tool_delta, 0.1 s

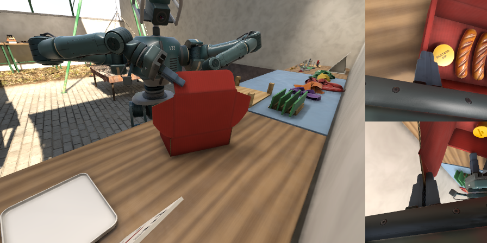R -3 134 512, 84 53 -7, -29 56 78, 2. L 159 303 666, 15 89 -42, -94 0 -35, 0. Base. Camera 398, 2 46 89, 100 -3 0

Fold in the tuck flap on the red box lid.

R502509502522501475498 L495499507500498500500
